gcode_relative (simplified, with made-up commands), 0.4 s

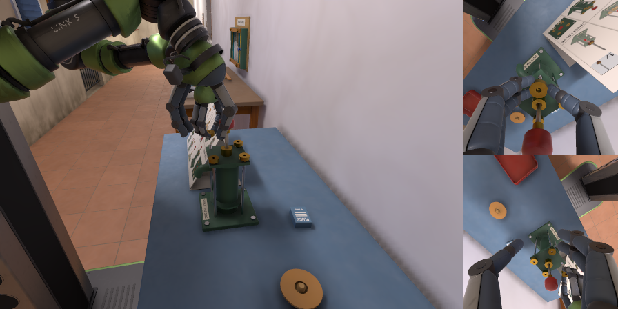R 409 -155 1078, 0 0 -100, -86 50 0, 54, tips 0 -37 146, 12 34 146, -12 34 146. L 444 50 983, -1 0 -100, 75 66 -1, 18, tips 0 17 143, 12 -18 146, -12 -19 146. Base. Camera 378 -580 1259, 18 86 -49, 98 -20 1

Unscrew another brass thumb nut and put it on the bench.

T1 G91 G1 X15.8 Y53.3 Z-36.0 A0.0 B0.1 C-2.7 S32.7
T1 M100 (thumb) 0.0 10.2 -2.2
T1 M100 (index) 0.0 -7.0 -1.1
T1 M100 (middle) 0.0 -7.0 -1.1
T2 G91 G1 X-46.6 Y59.6 Z-34.2 A0.2 B0.3 C0.4 S3.4
T2 M100 (thumb) 0.0 4.0 3.0
T2 M100 (index) 0.0 -3.3 2.0
T2 M100 (middle) 0.0 -3.8 2.4
